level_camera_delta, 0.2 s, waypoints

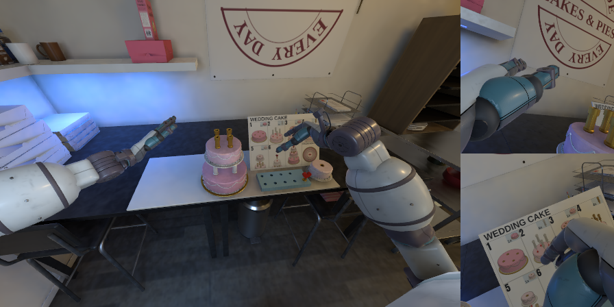R 223 342 533, -63 69 36, 48 -2 87, 71, tips 21 -4 153, 21 121 155, 8 54 93. L -226 376 540, 81 48 33, 8 46 -89, 58, tips 88 -109 107, 46 -181 114, 8 -193 122. Base. Head -18 37. Camera 1473, 0 61 79, 100 0 0

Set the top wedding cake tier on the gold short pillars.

R595532513500504498511t500491498i500508498m500500499 L499500500500500499499t500501501m500499498 B499500500 E505500
